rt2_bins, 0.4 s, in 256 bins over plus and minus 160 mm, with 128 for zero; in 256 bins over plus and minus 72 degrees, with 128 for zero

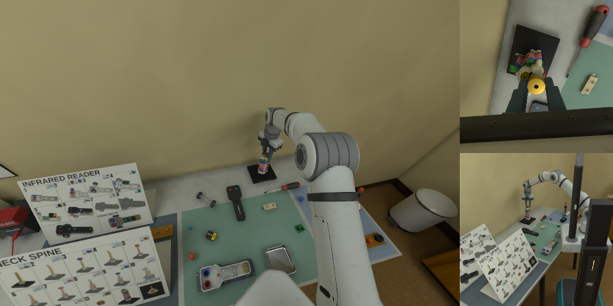R 493 540 181, 1 0 -100, -6 -100 0, 26. Base. Head 50 46. Camera -25 212 796, 45 53 -72, 77 -64 0

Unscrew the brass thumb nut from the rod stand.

0 128 128 128 128 128 175 208 128 128 128 128 128
